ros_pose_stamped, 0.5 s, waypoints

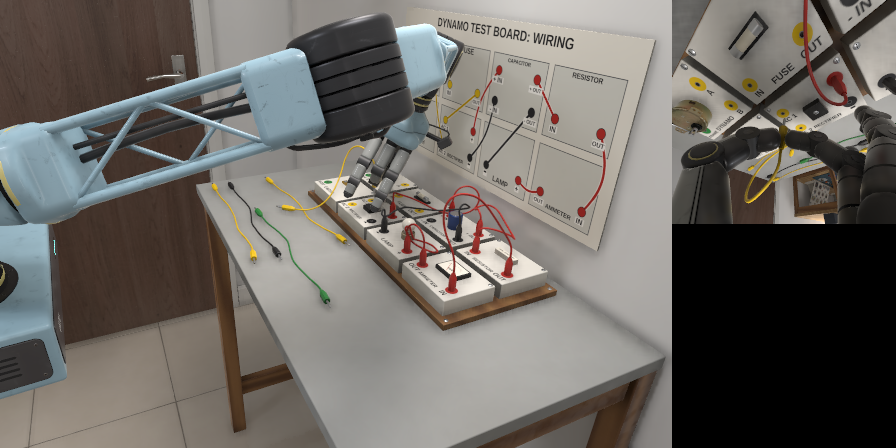R 790 200 93, -25 25 -93, -74 -67 2, 4, tips 0 -16 159, 30 95 176, 0 11 160, -30 95 176. Camera 241 -652 503, 42 79 -46, 89 -46 0
pose: {position: {x: 0.7898, y: 0.1996, z: 0.0929}, orientation: {x: -0.897, y: 0.402, z: 0.170, w: 0.066}}
gripper: {position: 0.0036}
thumb: {thumb_x: 0.0000, thumb_y: -0.0157, thumb_z: 0.1587}
index: {index_x: 0.0303, index_y: 0.0951, index_z: 0.1756}
middle: {middle_x: 0.0000, middle_y: 0.0112, middle_z: 0.1602}
ring: {ring_x: -0.0303, ring_y: 0.0946, ring_z: 0.1762}

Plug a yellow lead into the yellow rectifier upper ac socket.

pose: {position: {x: 0.7900, y: 0.1997, z: 0.0877}, orientation: {x: -0.898, y: 0.402, z: 0.167, w: 0.067}}
gripper: {position: 0.0006}
thumb: {thumb_x: 0.0000, thumb_y: -0.0048, thumb_z: 0.1522}
middle: {middle_x: 0.0000, middle_y: -0.0056, middle_z: 0.1502}
ring: {ring_x: -0.0303, ring_y: 0.0943, ring_z: 0.1763}
